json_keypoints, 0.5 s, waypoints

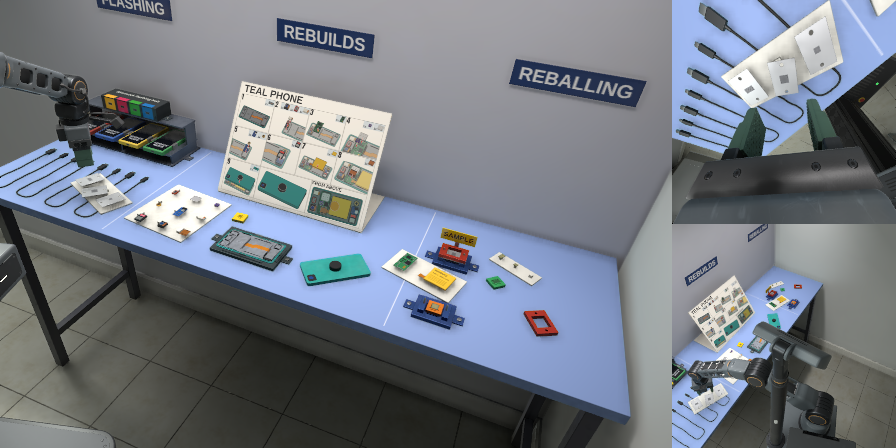R 111 589 125, 0 0 -100, 51 -86 0, 53. Base. Camera 866 -532 790, -5 81 -58, 99 10 6
{"arm": {"points": [111.4, 589.3, 244.6, 92.4, 620.6, 124.6, 129.6, 557.7, 124.6]}, "base": [0.0, 0.0, 0.000]}

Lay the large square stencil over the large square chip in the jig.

{"arm": {"points": [115.1, 590.9, 144.4, 97.0, 621.7, 24.2, 133.7, 558.6, 24.6]}, "base": [-0.1, 0.0, 0.000]}
